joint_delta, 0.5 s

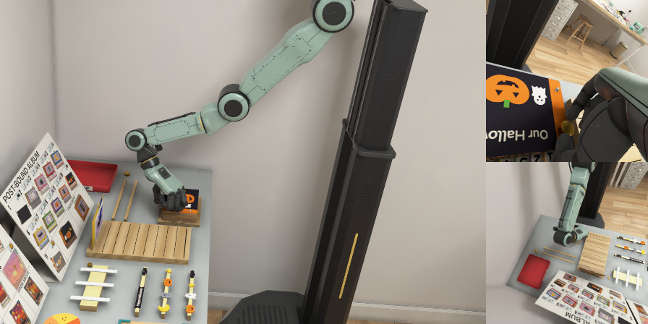R joints 4 32 35 18 -101 -153, 505 19 51, -3 2 -100, -84 54 3, 13, tips 22 34 128, 23 79 130, 8 52 89, -13 49 80. Torso joints 805. Base. Camera 451 1596 1071, -10 -88 -46, -99 5 12

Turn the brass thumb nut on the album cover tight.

R502501497504504505495t500500500i501492500m500500500r500500500
